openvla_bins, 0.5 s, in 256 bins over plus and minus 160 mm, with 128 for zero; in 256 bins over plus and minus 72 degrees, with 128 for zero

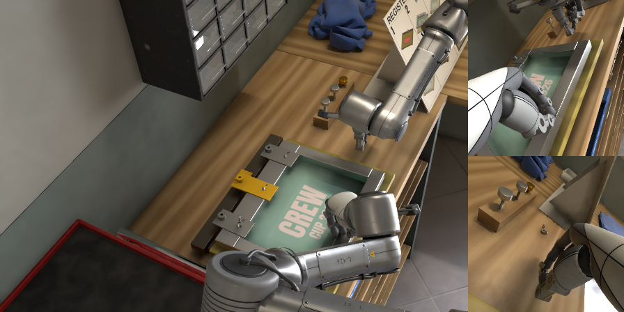R 331 -38 1481, 10 68 73, 48 -68 56, 1, tips 18 38 122, 19 62 123, 7 47 70, -11 45 62. L 248 162 1253, 11 67 73, 36 66 -66, 0, tips 18 -46 132, 24 -57 134, 6 -58 134, -11 -61 131. Base. Camera 1926, -11 -68 -73

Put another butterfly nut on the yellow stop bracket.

119 126 118 128 126 125 0 128 128 128 128 128 128 128 128 128 128 128 128 128 128 128 128 128 128 0 128 127 127 128 128 127 128 128 127 128 128 128 128 128 128
